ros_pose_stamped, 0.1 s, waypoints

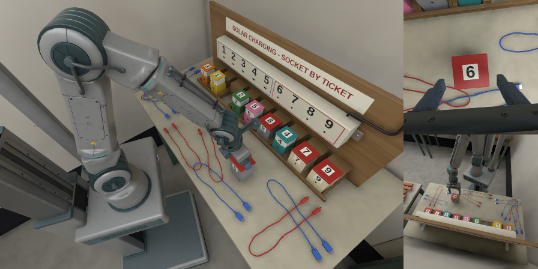R 470 -25 138, 25 7 -97, 28 -96 0, 87. Base. Camera 314 -368 784, 7 60 -80, 96 -25 -10
pose: {position: {x: 0.4703, y: -0.0253, z: 0.1378}, orientation: {x: -0.981, y: -0.142, z: -0.131, w: 0.018}}
gripper: {position: 0.0868}
base: {forward: 0.0000, left: 0.0000, turn_left: 0.000}

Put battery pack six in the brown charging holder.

pose: {position: {x: 0.4791, y: -0.0279, z: 0.1094}, orientation: {x: -0.981, y: -0.142, z: -0.130, w: 0.018}}
base: {forward: 0.0008, left: 0.0000, turn_left: 0.000}
